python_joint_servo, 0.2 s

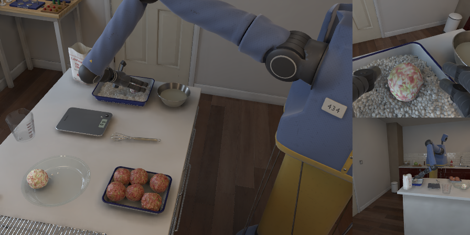R joints -10 106 -56 84 -83 16 -15, -9 -962 978, -82 7 -56, 8 100 0, 99, tips 0 -61 177, 15 60 178, -15 60 178. Torso joints 806. Base. Camera 1088 -60 1890, -67 -40 -62, -55 83 6
arm.servo_j([-0.179, 1.848, -0.978, 1.469, -1.444, 0.271, -0.253])
arm.gripper.move(0.099)
arm.move_thumb(0.000, -0.061, 0.177)
arm.move_index(0.015, 0.060, 0.178)
arm.move_middle(-0.015, 0.060, 0.178)
torso.move(0.806)
base.move(0.000, 0.000, 0.000)

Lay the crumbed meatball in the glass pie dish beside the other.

arm.servo_j([-0.270, 1.850, -0.944, 1.451, -1.394, 0.300, -0.255])
arm.gripper.move(0.084)
arm.move_thumb(0.000, -0.049, 0.177)
arm.move_index(0.015, 0.049, 0.178)
arm.move_middle(-0.015, 0.050, 0.178)
torso.move(0.805)
